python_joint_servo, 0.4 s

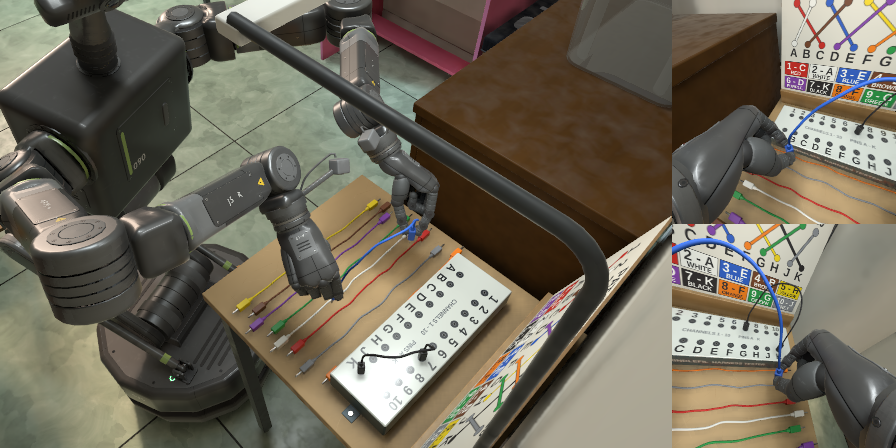R joints 126 26 -113 114 68 -91 138, 529 -118 138, 22 9 -97, 67 -73 8, 0, tips 15 37 124, 16 59 126, 7 45 63, -11 42 56, -22 41 51. L joints 103 35 -89 103 53 -64 105, 608 46 148, 16 -49 -86, -95 -31 0, 0, tips 16 -37 125, 16 -59 126, 7 -45 62, -10 -43 56, -22 -42 51. Torso joints 176. Base. Camera 714 -543 900, -24 57 -79, 92 39 0
right.servo_j([2.194, 0.454, -1.981, 1.993, 1.183, -1.583, 2.417])
right.gripper.move(0.000)
right.move_thumb(0.015, 0.037, 0.124)
right.move_index(0.016, 0.059, 0.126)
right.move_middle(0.007, 0.045, 0.063)
right.move_ring(-0.011, 0.042, 0.056)
right.move_little(-0.022, 0.041, 0.051)
left.servo_j([1.792, 0.610, -1.559, 1.794, 0.932, -1.121, 1.838])
left.gripper.move(0.000)
left.move_thumb(0.016, -0.037, 0.125)
left.move_index(0.016, -0.059, 0.126)
left.move_middle(0.007, -0.045, 0.062)
left.move_ring(-0.010, -0.043, 0.056)
left.move_little(-0.022, -0.042, 0.051)
torso.move(0.176)
base.move(0.000, 0.000, 0.000)

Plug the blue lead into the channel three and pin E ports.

right.servo_j([2.156, 0.526, -1.936, 1.920, 1.060, -1.492, 2.570])
right.move_thumb(0.016, 0.047, 0.121)
right.move_index(0.018, 0.050, 0.123)
right.move_little(-0.021, 0.041, 0.052)
left.servo_j([1.826, 0.432, -1.559, 1.547, 0.950, -1.151, 1.849])
left.move_thumb(0.017, -0.048, 0.121)
left.move_index(0.017, -0.048, 0.123)
left.move_ring(-0.010, -0.042, 0.056)
left.move_little(-0.021, -0.041, 0.052)
